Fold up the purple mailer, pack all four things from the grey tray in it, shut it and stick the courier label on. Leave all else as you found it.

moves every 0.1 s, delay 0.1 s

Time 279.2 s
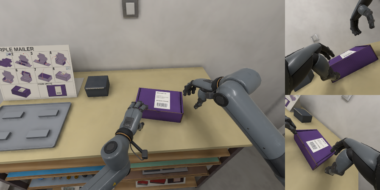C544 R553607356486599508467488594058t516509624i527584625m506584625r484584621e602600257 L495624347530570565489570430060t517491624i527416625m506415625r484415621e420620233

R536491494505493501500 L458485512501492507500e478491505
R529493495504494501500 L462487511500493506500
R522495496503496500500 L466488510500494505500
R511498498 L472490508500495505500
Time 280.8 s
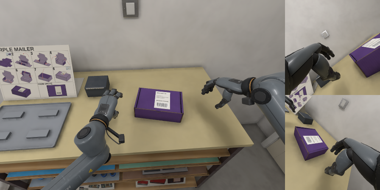C544 R570603354483598515458480588059t516509624i527585625m506585625r484585621e609597246 L469615354510572569490569429060t517491624i527416625m506415625r484415621e406614236

hold
hold
hold
hold
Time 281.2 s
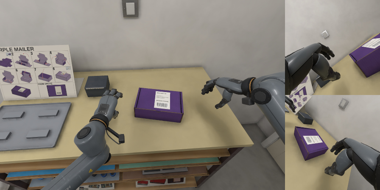C544 R570603354483598515458480588059t516509624i527585625m506585625r484585621e609597246 L469615354510572569490569429060t517491624i527416625m506415625r484415621e406614236

done
